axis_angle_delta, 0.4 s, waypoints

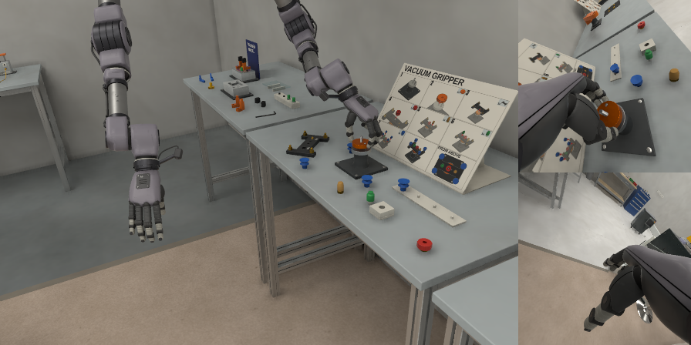R 615 -96 43, 0 0 -100, 100 0 0, 96, tips 15 -12 123, 26 105 124, 5 106 125, -16 106 122, -40 102 103. L 345 501 93, -1 -1 -100, -72 -70 1, 50, tips 15 -14 124, 23 -79 125, 5 -79 125, -12 -43 56, -28 -40 51. Base. Camera 1552 154 640, -89 2 -46, 6 99 -8

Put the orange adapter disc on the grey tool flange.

right position: 0.1 0.0 0.0; thumb: 0.0 0.0 0.0
left position: 0.0 0.0 -0.7; rotation: 0.87 -0.46 0.19 0.6; gripper: 3.6; thumb: 0.1 -1.3 -0.1; index: -0.1 0.7 -0.1; middle: 0.0 0.7 -0.1; ring: 0.0 0.1 0.1; little: 0.0 0.0 0.0
base: 0.0 0.0 0.0
